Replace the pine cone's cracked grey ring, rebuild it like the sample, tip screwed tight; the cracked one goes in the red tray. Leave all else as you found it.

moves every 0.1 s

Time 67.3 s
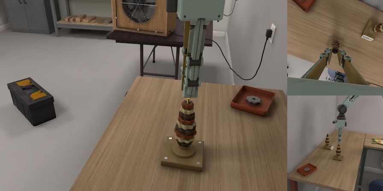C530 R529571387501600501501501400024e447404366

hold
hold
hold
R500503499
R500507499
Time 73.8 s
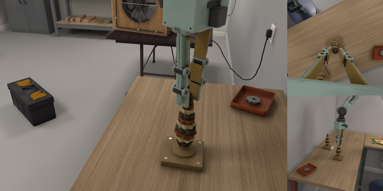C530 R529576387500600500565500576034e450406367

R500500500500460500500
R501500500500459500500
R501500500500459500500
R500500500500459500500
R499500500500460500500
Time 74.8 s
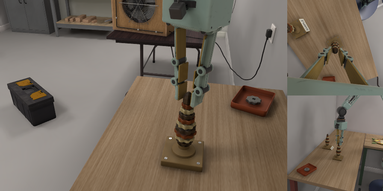C530 R529576387500600500426500567034e450406367

R500500500500459500500
R500500500500459500500
R500500500500460500500
R500500499500460500500
R500500500500459500500
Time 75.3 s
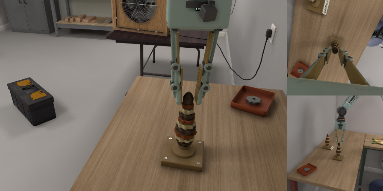C530 R529576386500600500400500496034e450406367

R500500501500459500500
R500500500500460500500
R500500500500460500500
R500500500500460500500
R500500500500459500500
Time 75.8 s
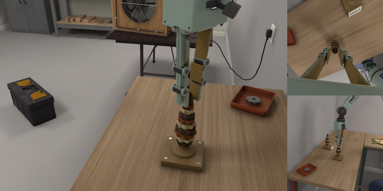C530 R529576387500600500431500428034e450406367

R500500500500459500500
R500500500500460500500
R500500500500460500500
R500500500500466500486
R500500500500479500500
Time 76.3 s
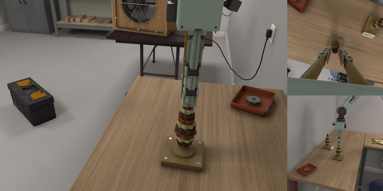C530 R529576387500600500497500400034e450406367

R500500500500491500500
hold
hold
hold
R500500500500500500496
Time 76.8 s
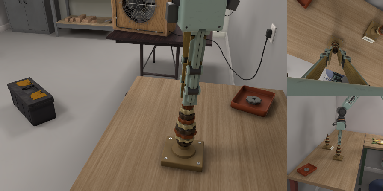C530 R529576387500600500505500400022e450406367

hold
hold
R500500500500517500500
R500500500500534500500
R500500500500540500500
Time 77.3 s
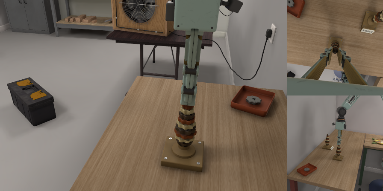C530 R529576387500600500473500404022e450406367

R500500500500541500500
R500500500500541500500
R500500500500541500500
R500500500500540500500
R500500500500540500500
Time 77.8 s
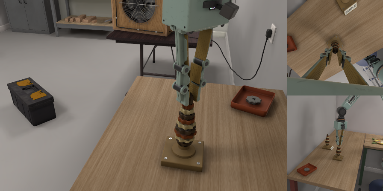C530 R529576387500600500413500450022e450406367

R500500499500541500500
R500500499500540500500
R500500500500540500500
R500500500500541500500
R500500500500541500500
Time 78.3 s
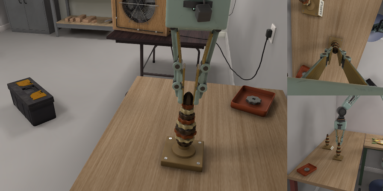C530 R529576387500600500403500525022e450406367

R500500499500541500500
R500500499500540500500
R500500500500540500500
R500500500500541500500
R500500500500541500500
